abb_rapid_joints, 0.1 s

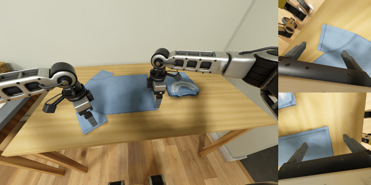R joints 86 34 -94 95 -93 84 -28, 461 -132 873, 0 0 -100, -100 1 0, 110. L joints 82 49 -91 114 -97 86 8, 395 182 872, 0 0 -100, 85 53 0, 110. Torso joints 377. Base. Head -7 45. Camera 121 -10 1253, 71 -9 -70, -12 -99 0
T_ROB_R: MoveAbsJ [86.3,34.4,-94.1,95.3,-93.5,84.1,-28.2], vmax, fine, tool0;
T_ROB_R: g_MoveTo 110.0;
T_ROB_L: MoveAbsJ [82.4,49.3,-90.8,114.4,-97.3,86.0,7.6], vmax, fine, tool0;
T_ROB_L: g_MoveTo 110.0;
Set_torso [377.2];
Set_base [0.0,0.0,0.0];
Set_head [-7.0,44.7];

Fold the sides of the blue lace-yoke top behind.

T_ROB_R: MoveAbsJ [86.2,34.3,-94.1,95.2,-93.6,84.0,-28.2], vmax, fine, tool0;
T_ROB_R: g_MoveTo 82.0;
T_ROB_L: MoveAbsJ [82.3,49.3,-90.9,114.4,-97.4,85.9,7.6], vmax, fine, tool0;
T_ROB_L: g_MoveTo 82.0;
Set_base [-0.2,0.0,0.0];
